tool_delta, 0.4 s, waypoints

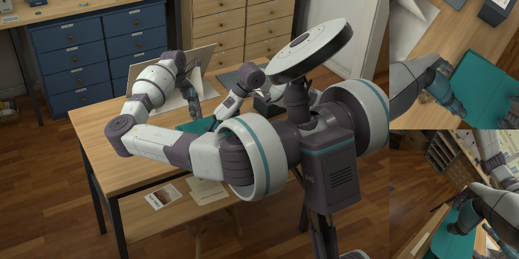R 81 1102 1378, -13 98 17, -78 0 -62, 52, tips 21 22 153, 30 94 155, 6 95 154. L -24 1136 1527, 20 64 -74, -17 -72 -67, 119, tips 21 14 152, 30 -130 153, 6 -130 154. Base. Camera 2101, -2 62 78, 100 2 0

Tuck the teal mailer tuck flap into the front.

R521502556500500500499t500501500i499499500m500499500 L501501502500500500500t500500500i500500500m500501500 B500500500
